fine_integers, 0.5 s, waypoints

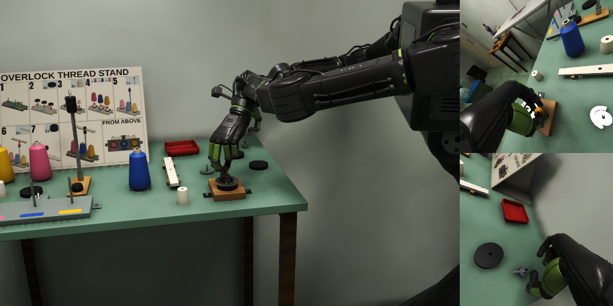R 518 -359 852, 9 -2 -100, 96 -25 9, 17, tips 17 25 107, 18 70 108, 6 44 74, -10 40 66, -22 39 60. L 521 -37 860, 0 -1 -100, -44 -90 0, 16, tips 16 -31 124, 24 -61 125, 5 -62 124, -10 -42 56, -22 -42 51. Base. Camera 285 1137 1332, 17 -92 -34, -98 -18 -1
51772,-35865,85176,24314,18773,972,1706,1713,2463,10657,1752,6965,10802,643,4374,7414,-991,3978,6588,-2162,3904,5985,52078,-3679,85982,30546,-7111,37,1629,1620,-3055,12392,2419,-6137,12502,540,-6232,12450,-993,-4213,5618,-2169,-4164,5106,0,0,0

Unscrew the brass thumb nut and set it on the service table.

51747,-35849,85178,24311,18775,974,1770,1669,2367,10640,1822,6915,10734,644,4369,7349,-992,3979,6602,-2057,3901,5949,52078,-3587,85919,31333,-1525,19,140,1746,-4575,11907,2199,-5328,12232,581,-5487,12180,-1039,-4149,5656,-2130,-4167,5096,-8,-1,0
